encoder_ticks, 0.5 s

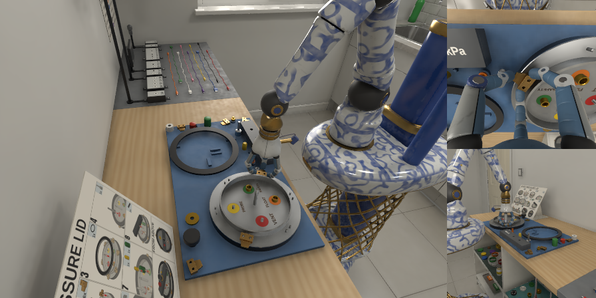R joints -24 24 -20 133 19 26 -72, 390 37 53, 1 1 -100, 49 87 1, 32, tips 0 -22 145, 23 10 146, -23 10 145. Torso joints 525. Base. Camera 671 573 639, -20 -74 -64, -97 24 3
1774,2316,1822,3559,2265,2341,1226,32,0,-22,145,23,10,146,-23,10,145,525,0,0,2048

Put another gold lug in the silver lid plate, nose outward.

1780,2315,1823,3564,2266,2337,1221,51,0,-32,147,30,18,146,-29,17,147,525,0,0,2048
